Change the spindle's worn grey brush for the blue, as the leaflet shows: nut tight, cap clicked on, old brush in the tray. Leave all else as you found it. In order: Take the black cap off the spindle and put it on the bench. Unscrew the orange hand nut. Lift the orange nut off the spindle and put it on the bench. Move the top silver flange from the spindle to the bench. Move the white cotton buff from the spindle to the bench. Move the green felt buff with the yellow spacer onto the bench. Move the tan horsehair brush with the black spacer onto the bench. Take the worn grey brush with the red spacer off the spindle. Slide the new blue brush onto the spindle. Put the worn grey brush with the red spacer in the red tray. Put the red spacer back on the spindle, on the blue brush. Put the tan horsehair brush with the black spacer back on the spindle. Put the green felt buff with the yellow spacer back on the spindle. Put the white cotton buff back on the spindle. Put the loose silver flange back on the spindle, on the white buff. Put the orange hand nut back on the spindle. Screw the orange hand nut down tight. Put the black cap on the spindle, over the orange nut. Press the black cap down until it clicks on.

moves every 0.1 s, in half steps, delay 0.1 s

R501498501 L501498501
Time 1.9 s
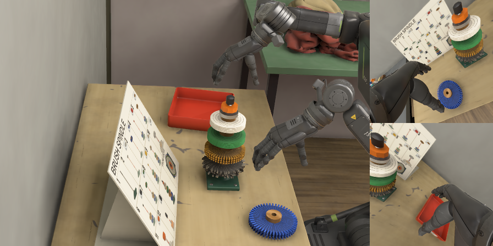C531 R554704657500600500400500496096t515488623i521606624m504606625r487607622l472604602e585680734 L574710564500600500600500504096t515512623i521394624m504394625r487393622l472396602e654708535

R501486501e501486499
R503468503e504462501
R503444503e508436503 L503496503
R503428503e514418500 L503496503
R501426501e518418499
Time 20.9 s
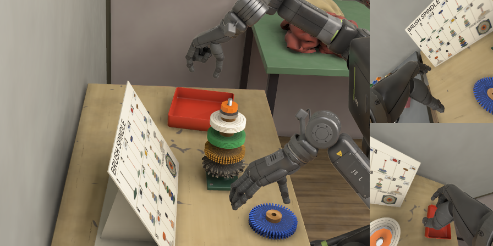C531 R530683628500600500409499541035t515512624i514581625m506543574r490541566l478539559e578644691 L557710526500600500600500504096t515512623i521394624m504394625r487393622l472396602e637708497

R565508415500516500500e527460411
R559526426500514500500e507498419
R547534442500510500500e496518436
R527548467
R513554487t500504500i500497500
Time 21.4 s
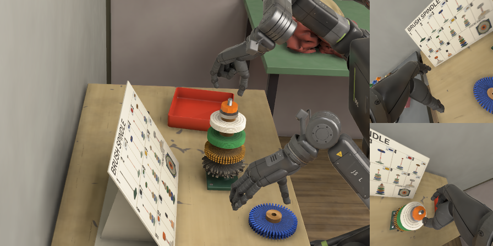C531 R544688609500600500414499551035t515512624i514581625m506543574r490541566l478539559e581642674 L557710526500600500600500504096t515512623i521394624m504394625r487393622l472396602e637708497

R503546500t501506500i501495500l501500500
R503532503t501517498i502484498m500500498r500500498l501500498
R503516503t500503500i500497500m499500500r500499500l501500500
Rt500496501i500504501m500500501r500500501l500500501
Ri500505501m500500501r500500501
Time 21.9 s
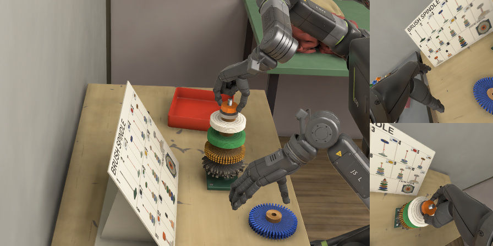C531 R545697608500600500414500551024t515520624i515575625m506543573r490540565l479539559e579645673 L557710526500600500600500504096t515512623i521394624m504394625r487393622l472396602e637708497

Rt500501500i500501500
Rt500506500i499500500
Ri499500500
Rt500505500i500501500
Rt500505499i501494500
Rt501519495i502480496m500500497r500500497l500500498
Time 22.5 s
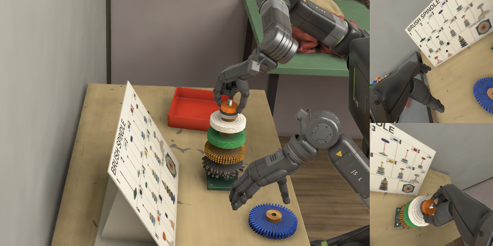C531 R545697608500600500414500551024t515521625i515578625m506543574r490540566l479539560e579645673 L557710526500600500600500504096t515512623i521394624m504394625r487393622l472396602e637708497

Rt503531490i504469491l501500497
Rt503534487i504468489m500500497r500500497
Rt503535487i505467489m500500497r500500497l501501497
Rm500500497r500500497
Rm500500497r500500497l500500498
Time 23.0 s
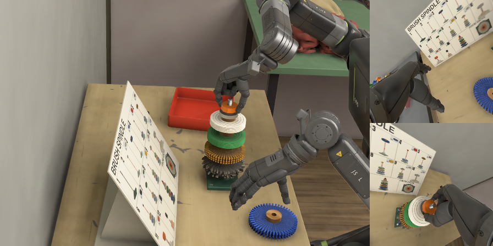C531 R545697608500600500414500551020t515524624i517574625m506543569r490540561l479540555e579645674 L557710526500600500600500504096t515512623i521394624m504394625r487393622l472396602e637708497

Rm500500497r500500497l500500498
hold
Rm500500497r500501497l500501498
R499498501500478500500
R499498501499438499500
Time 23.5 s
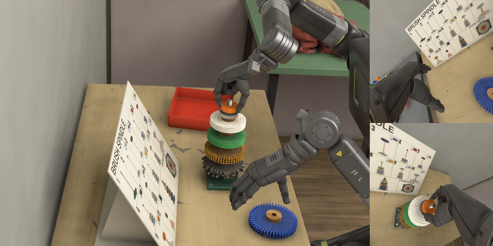C531 R545697608500600501412500547020t514523624i518574625m506543565r490541557l479541552e579645675 L557710526500600500600500504096t515512623i521394624m504394625r487393622l472396602e637708497

R499498501499406499500t506535486m500501498r499501499l500501499
R500498503499394501500
R500498500499392501500
R501498499499392499500t507535487r500502499l500500499
R501498499499390499500
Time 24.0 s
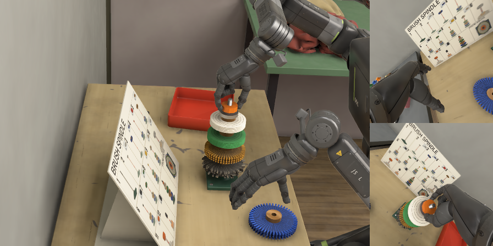C531 R545697608501600501407501463021t515523624i518573625m506544563r490542556l478542551e575652697 L557710526500600500600500504096t515512623i521394624m504394625r487393622l472396602e637708497

R501498499497390500500
R503496497497412500500t503519495i500483496r500499500
R504496499499454501500t499500500i500501500l500500501
Rt498499500
R504498499i501502500
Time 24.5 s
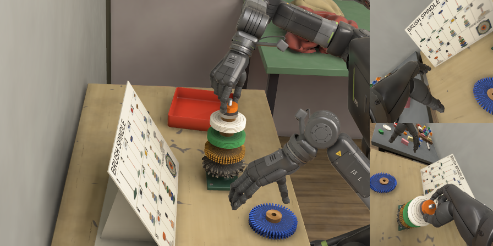C531 R544697608500600501442500418025t515520625i517574625m506544563r490542556l478542551e573661704 L557710526500600500600500504096t515512623i521394624m504394625r487393622l472396602e637708497

Rt500500499i501502500
Rt501499499i501503500
Rt501491499i499508500m500499504r500499504l501499502
Rt501490500i498506500m500500506r500499503l501499503
Rt500494500i498503500m500500506r500499507l501497504
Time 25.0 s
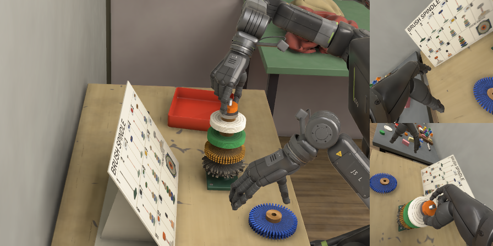C531 R544697608500600500443500418036t515512624i517582625m506544566r490541559l478541553e573662704 L557710526500600500600500504096t515512623i521394624m504394625r487393622l472396602e637708497

Rt500500501i498499500m500500506l501498503
Ri499499500m500500505l501499503
Rm500500504r500500502
Rt500501500r500500502l500500502
hold
Rl500500502
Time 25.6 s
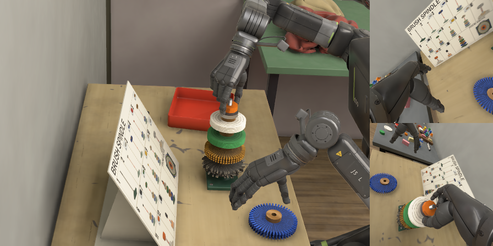C531 R545697608500600500442500418035t515512625i515581625m506544574r490541565l479539558e573662704 L557710526500600500600500504096t515512623i521394624m504394625r487393622l472396602e637708497

R508498506
R537496517
R564496527
R562496537
R541498544i500493500
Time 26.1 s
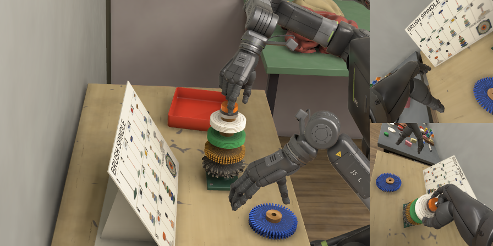C531 R554697611500600500443500418039t515513625i516589625m506544574r490541566l479539560e575661710 L557710526500600500600500504096t515512623i521394624m504394625r487393622l472396602e637708497

R508498551i499490500
R480498551i498492500e511508537
R455500542e508508528
R443500528
R448500499i498505500
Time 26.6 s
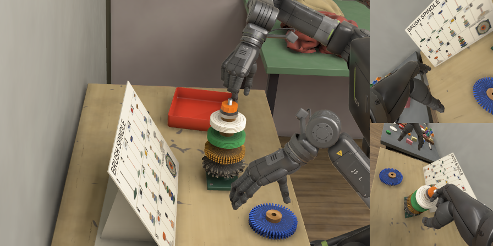C531 R549696622500600500443500418032t515512625i515576625m506544574r490541566l479539560e577662718 L557710527500600500600500504096t515512623i521394624m504394625r487393622l472396602e637708497

R463500469i499505500
R496498451500500500500i500504500
R525496449i501505500
R552496459
R569496479i504495501
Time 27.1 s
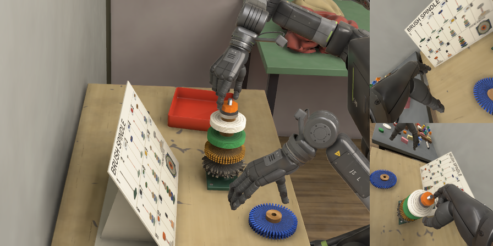C531 R547697612500600500442500419041t515513625i512592624m506544574r490541566l479539560e574661709 L556711526500600500600500504096t515512623i521394624m504394625r487393622l472396602e637708497

R561496510i504488501
R540496537i503485501
R506498551i501487500
R479500552i500491500
R459500541i499499500
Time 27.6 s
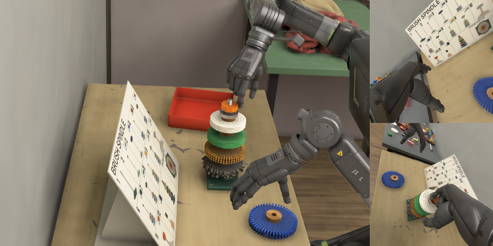C531 R554696619500600500443500418032t515512625i518575625m506544574r490541566l479539560e577662716 L557710526500600500600500504096t515512623i521394624m504394625r487393622l472396602e637708497

R446498525i498503500e501508510
R449498497i498507500e493502484
R465498470i498508500e486498463
R497498452i499507500e484494453
R527498445i499508501e490486459
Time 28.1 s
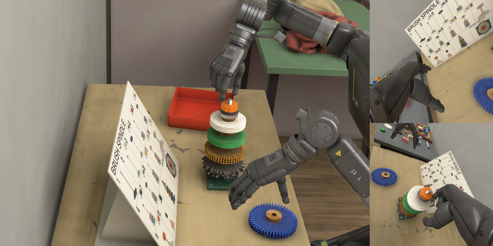C531 R544696617500600500442500419034t515513625i513578625m506544574r490541566l479539560e575662712 L557710526500600500600500504096t515512623i521394624m504394625r487393622l472396602e637708497

R552498459i501506501
R569498479
R559498511i504490501
R538498535i503486500
R507498549i502486500
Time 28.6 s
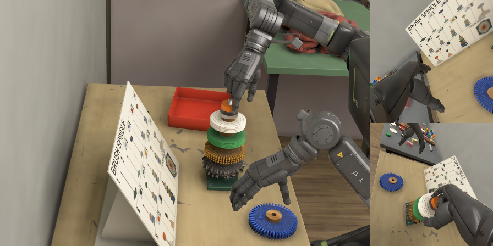C531 R556696613500600500443500418038t515512625i516588626m506544574r490541566l479539560e576660712 L558710526500600500600500504096t515512623i521394624m504394625r487393622l472396602e637708497

R482498552i500488499
R456498544
R445500530
R449500500i498505501
R465500470i498506501
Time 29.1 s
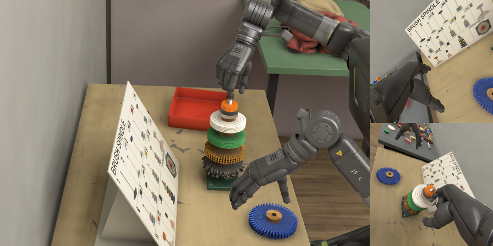C531 R546696621500600500443500418031t515513625i516573624m506544574r490541566l479539560e577663717 L557710526500600500600500504096t515512623i521394624m504394625r487393622l472396602e637708497

R496498451i498508501
R527498445i499509501
R554498458i501507500
R571498477i503498500e504480493
R562496511i504490501
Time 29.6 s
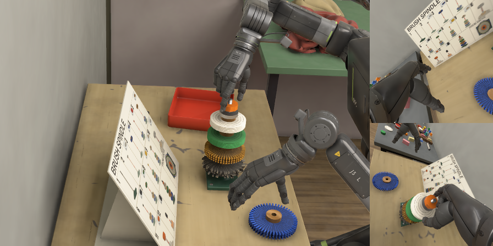C531 R551696611500600500442500418041t515513625i513593624m506544574r490541566l479539560e574660709 L557711526500600500600500504096t515512623i521394624m504394625r487393622l472396602e637708497

R540496537i503487501
R508498551i501487500
R480500551i500489500
R456498544i499494500
R445500530i498500500
